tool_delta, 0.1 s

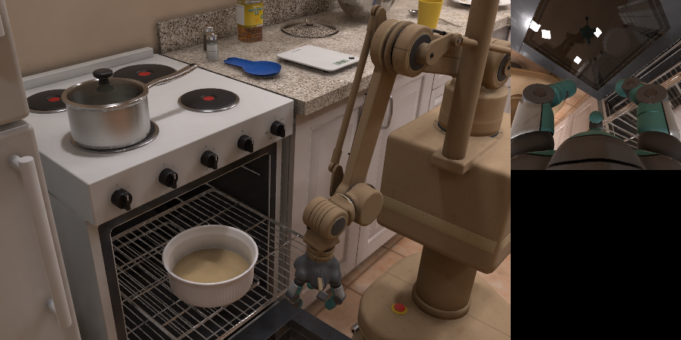R 134 834 909, -6 100 3, -86 -6 51, 61, tips 0 -40 120, 35 20 119, -36 21 120. Camera 1414, 0 49 87, 100 0 0

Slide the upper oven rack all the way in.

R497509517499500501500t500499500i500500500m500500500
